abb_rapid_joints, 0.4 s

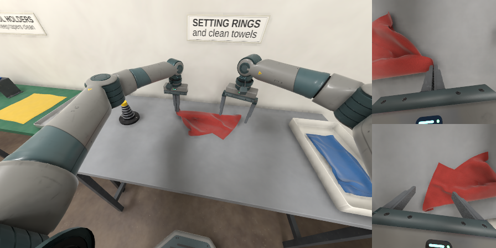R joints 94 24 -90 79 -88 91 -107, 703 -130 910, 1 0 -100, 31 95 0, 121. L joints 89 21 -91 56 90 -88 36, 782 194 854, 0 0 -100, -1 100 0, 3. Torso joints 620. Base. Camera 139 15 1350, 72 14 -68, 18 -98 0
T_ROB_R: MoveAbsJ [93.6,24.3,-90.3,79.2,-88.0,91.3,-106.9], vmax, fine, tool0;
T_ROB_R: g_MoveTo 120.5;
T_ROB_L: MoveAbsJ [88.9,20.8,-90.8,55.8,89.7,-88.1,35.9], vmax, fine, tool0;
T_ROB_L: g_MoveTo 2.7;
Set_torso [619.6];
Set_base [0.0,0.0,0.0];

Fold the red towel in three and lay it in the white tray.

T_ROB_R: MoveAbsJ [94.2,24.3,-91.4,94.0,-86.6,89.8,-75.6], vmax, fine, tool0;
T_ROB_L: MoveAbsJ [88.9,20.7,-90.8,55.7,89.7,-88.1,35.9], vmax, fine, tool0;
T_ROB_L: g_MoveTo 4.4;
Set_base [0.0,-0.1,0.0];
